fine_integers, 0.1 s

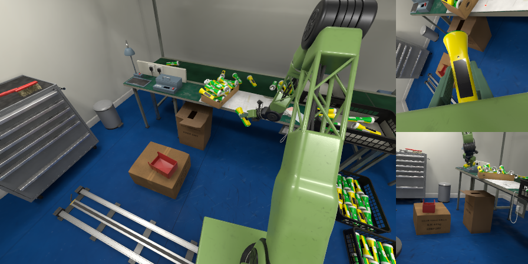R 870 86 905, 44 62 -64, 52 -76 -38, 35. Base. Camera 18 212 1597, 67 15 -73, 22 -98 0
86969,8583,90521,-23700,-5176,-8355,3488,0,0,0

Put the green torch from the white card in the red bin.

86973,8578,90518,-23698,-5174,-8354,2398,-11,55,30
